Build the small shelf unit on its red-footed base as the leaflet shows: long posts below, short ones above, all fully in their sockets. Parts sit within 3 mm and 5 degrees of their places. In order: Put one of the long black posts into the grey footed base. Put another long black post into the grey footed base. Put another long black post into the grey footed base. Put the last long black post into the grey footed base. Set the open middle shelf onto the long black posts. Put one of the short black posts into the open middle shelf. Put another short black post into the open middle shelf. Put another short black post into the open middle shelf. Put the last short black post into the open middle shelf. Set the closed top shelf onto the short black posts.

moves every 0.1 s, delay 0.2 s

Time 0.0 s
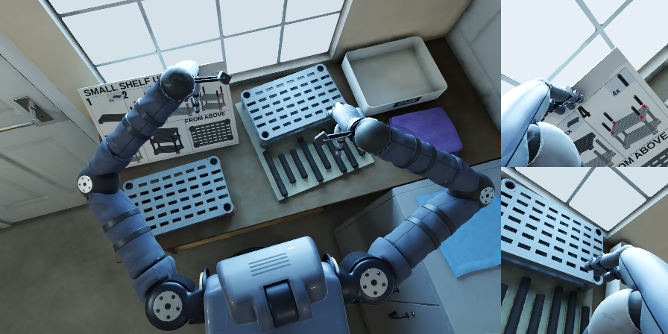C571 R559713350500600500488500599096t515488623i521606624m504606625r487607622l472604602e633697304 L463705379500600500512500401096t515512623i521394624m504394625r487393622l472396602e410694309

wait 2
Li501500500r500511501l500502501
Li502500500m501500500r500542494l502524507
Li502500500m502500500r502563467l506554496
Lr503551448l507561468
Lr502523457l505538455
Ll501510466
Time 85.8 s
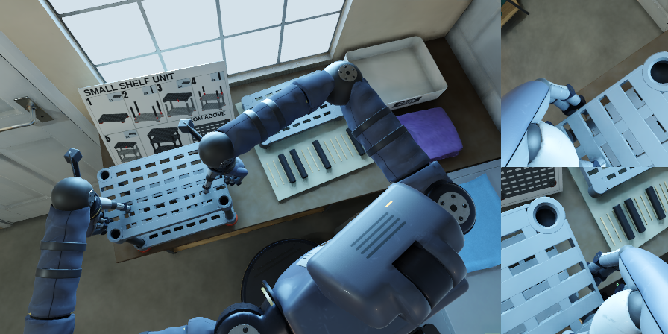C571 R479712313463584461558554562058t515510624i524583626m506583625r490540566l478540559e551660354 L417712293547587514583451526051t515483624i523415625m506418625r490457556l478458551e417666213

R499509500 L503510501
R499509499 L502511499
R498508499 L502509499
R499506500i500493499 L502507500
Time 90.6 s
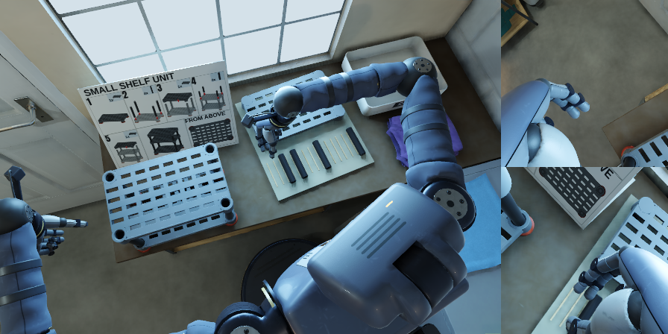C571 R514729343511584447455551573027t515526625i523567626m506568625r490540566l479539560e600674368 L391708282545588513584453526072t515497624i524410625m506410625r490460566l479461560e418665207

R508505495505483506500 L499499498
R508505494506483506500 L499499498
R508505494506483506500 L498498498
R508505494506483506500
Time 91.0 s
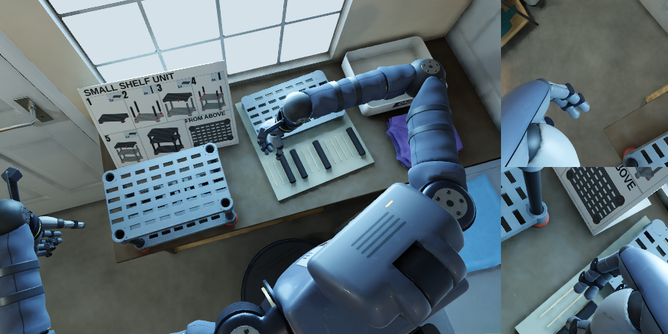C571 R518732342517589457434542562027t515526625i523567626m506568625r490540566l479539560e606675367 L390707281545588513584453526072t515497624i524410625m506410625r490460566l479461560e418665206

R509505495505483506500 L498499499
R509506495505483505500 L498499499
R509506494506483505500 L498499498501500500500
R508505494506483506500
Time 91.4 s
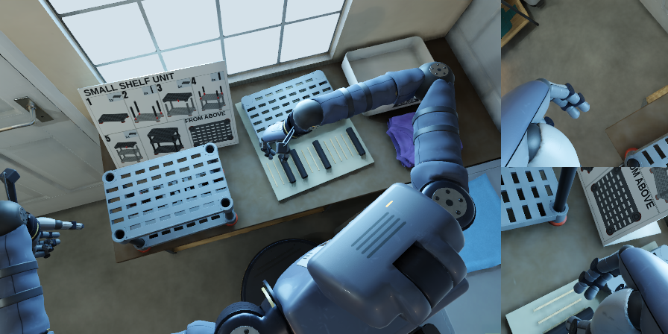C571 R522734340518594471415529543027t515526625i523567626m506568625r490540566l479539560e613677365 L389707280545588513584453526072t515497624i524410625m506410625r490460566l479461560e418665206

R509505494505483506500 L499499498
R509506494505483506500e515501495 L499499498
R509506495506483506500e514500495 L498499499
R509505495506483506500e515499495 L498499499
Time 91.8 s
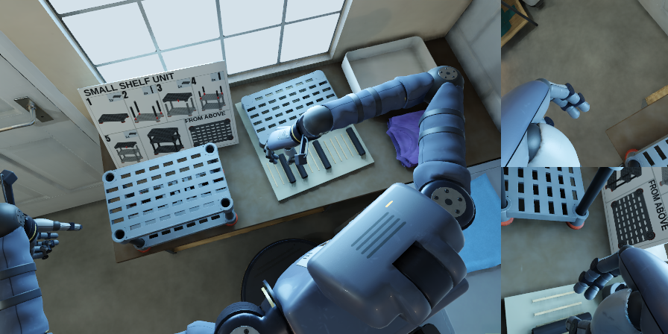C571 R525736338516597482405520525027t515526625i523567626m506568625r490540566l479539560e618678364 L388707280545588514584453525072t515497624i524410625m506410625r490460566l479461560e419665206

R509506495505483505500 L498499499
R509505494505483505500 L498499498
R510506494505483506500 L498499498
R510506495506483506500
